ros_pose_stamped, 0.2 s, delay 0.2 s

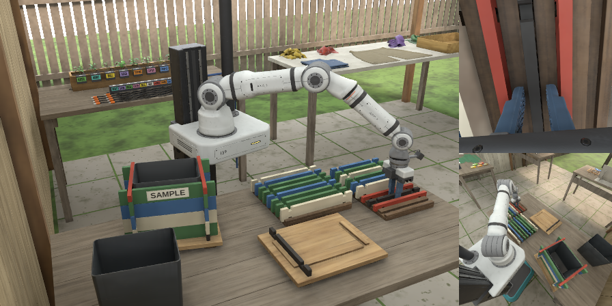R 616 430 40, 0 0 -100, 98 -19 1, 24. Base. Camera 1488 -856 880, -77 49 -41, 55 83 -3
pose: {position: {x: 0.6163, y: 0.4297, z: 0.0397}, orientation: {x: 0.771, y: 0.637, z: 0.000, w: 0.003}}
gripper: {position: 0.0239}
base: {forward: 0.0000, left: 0.0000, turn_left: 0.000}

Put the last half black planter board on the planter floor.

pose: {position: {x: 0.6159, y: 0.4296, z: 0.0394}, orientation: {x: 0.771, y: 0.637, z: 0.001, w: 0.003}}
gripper: {position: 0.0000}
base: {forward: -0.0002, left: 0.0000, turn_left: 0.000}
